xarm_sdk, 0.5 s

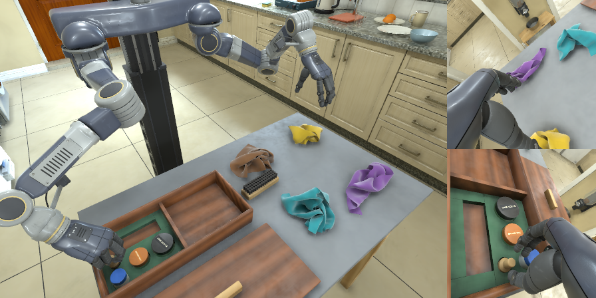R 564 -359 71, 0 0 -100, 57 82 0, 28, tips 15 24 125, 23 67 125, 6 68 126, -10 40 66, -22 39 60. L 474 389 229, 0 0 -100, -100 0 0, 96, tips 15 12 123, 21 -106 124, 4 -106 125, -13 -107 122, -28 -104 102. Base. Camera 975 -264 654, -65 39 -65, 53 85 -3
right.set_servo_cartesian([564.3, -358.7, 70.9, -179.9, -0.1, 145.0])
right.set_gripper_position(249)
right.move_thumb(14.8, 24.4, 125.0)
right.move_index(23.3, 67.4, 125.4)
right.move_middle(6.3, 67.7, 125.6)
right.move_ring(-10.0, 40.0, 66.1)
right.move_little(-21.8, 38.8, 59.7)
left.set_servo_cartesian([473.9, 388.6, 229.4, 179.9, 0.0, -89.9])
left.set_gripper_position(850)
left.move_thumb(15.1, 12.0, 123.1)
left.move_index(21.1, -105.7, 124.2)
left.move_middle(4.0, -106.2, 125.3)
left.move_ring(-12.5, -106.9, 121.5)
left.move_little(-28.1, -104.4, 102.2)
base.move(0.0, 0.0, 0.0)

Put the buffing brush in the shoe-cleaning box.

right.set_servo_cartesian([564.0, -356.1, 104.5, -180.0, -0.2, 145.0])
right.set_gripper_position(242)
right.move_thumb(14.9, 25.3, 125.0)
right.move_middle(6.3, 67.6, 125.7)
right.move_ring(-10.0, 40.0, 65.4)
right.move_little(-21.5, 39.2, 59.5)
left.set_servo_cartesian([473.9, 388.7, 229.4, 180.0, 0.0, -89.9])
base.move(0.1, 0.0, 0.0)
